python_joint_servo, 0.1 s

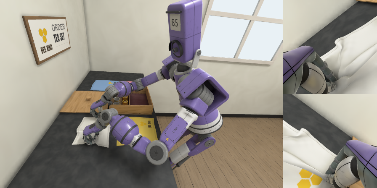R joints 77 20 -57 90 22 -81 53, 595 -44 36, -2 0 -100, 100 0 -2, 0, tips 11 46 122, 16 57 126, 4 59 123, -12 54 122. L joints 64 28 -41 96 20 -77 40, 585 139 15, 0 0 -100, -100 0 0, 0, tips 14 -41 123, 21 -53 126, 4 -57 124, -13 -50 122. Torso joints 410. Base. Camera 399 690 648, -11 -87 -49, -99 7 10
right.servo_j([1.342, 0.343, -0.993, 1.567, 0.378, -1.419, 0.924])
right.gripper.move(0.000)
right.move_thumb(0.011, 0.046, 0.122)
right.move_index(0.016, 0.057, 0.126)
right.move_middle(0.004, 0.059, 0.123)
right.move_ring(-0.012, 0.054, 0.122)
left.servo_j([1.109, 0.489, -0.716, 1.680, 0.358, -1.345, 0.699])
left.gripper.move(0.000)
left.move_thumb(0.014, -0.041, 0.123)
left.move_index(0.021, -0.053, 0.126)
left.move_middle(0.004, -0.057, 0.124)
left.move_ring(-0.013, -0.050, 0.122)
torso.move(0.410)
base.move(0.000, 0.000, 0.000)

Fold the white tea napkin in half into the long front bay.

right.servo_j([1.343, 0.342, -0.993, 1.566, 0.378, -1.419, 0.924])
right.move_thumb(0.018, 0.069, 0.110)
right.move_index(0.020, 0.037, 0.118)
right.move_middle(0.005, 0.057, 0.122)
right.move_ring(-0.012, 0.053, 0.122)
left.servo_j([1.105, 0.489, -0.720, 1.673, 0.358, -1.344, 0.697])
left.move_thumb(0.018, -0.065, 0.111)
left.move_index(0.020, -0.034, 0.118)
left.move_middle(0.005, -0.051, 0.122)
left.move_ring(-0.013, -0.049, 0.122)
